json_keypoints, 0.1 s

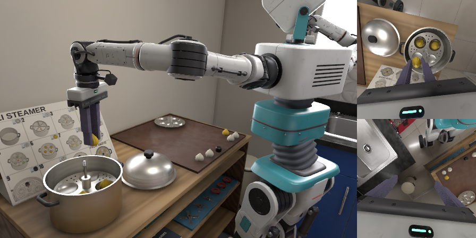R 299 -351 396, 0 0 -100, 34 94 0, 128. L 226 704 227, 1 -1 -100, -67 74 -1, 31. Base. Camera -519 868 558, 80 -51 -33, -52 -85 5
{"right": {"points": [299.5, -350.7, 516.1, 274.3, -420.2, 396.1, 324.4, -280.9, 396.2]}, "left": {"points": [225.4, 705.5, 347.3, 209.2, 722.8, 226.9, 243.5, 685.1, 227.6]}, "base": [0.0, 0.0, 0.000]}

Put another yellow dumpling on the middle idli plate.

{"right": {"points": [300.0, -350.4, 515.9, 274.7, -420.0, 395.9, 324.8, -280.7, 395.9]}, "left": {"points": [217.2, 760.4, 340.2, 200.3, 778.3, 220.2, 234.8, 742.6, 220.3]}}
